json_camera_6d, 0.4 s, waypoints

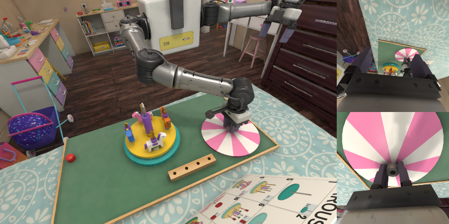R 256 58 615, 10 72 68, -35 -62 70, 28. L 462 -334 663, -13 78 61, 40 60 -69, 94. Base. Camera 542, -9 -73 -68
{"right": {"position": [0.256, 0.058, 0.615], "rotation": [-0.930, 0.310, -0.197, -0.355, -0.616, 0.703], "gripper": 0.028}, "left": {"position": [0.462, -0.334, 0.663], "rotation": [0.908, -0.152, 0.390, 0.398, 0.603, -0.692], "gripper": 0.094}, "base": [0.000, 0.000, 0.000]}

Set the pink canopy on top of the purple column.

{"right": {"position": [0.247, 0.036, 0.594], "rotation": [-0.930, 0.310, -0.197, -0.354, -0.616, 0.703], "gripper": 0.015}, "left": {"position": [0.462, -0.334, 0.662], "rotation": [0.908, -0.152, 0.390, 0.398, 0.603, -0.692], "gripper": 0.094}, "base": [0.000, 0.000, 0.000]}
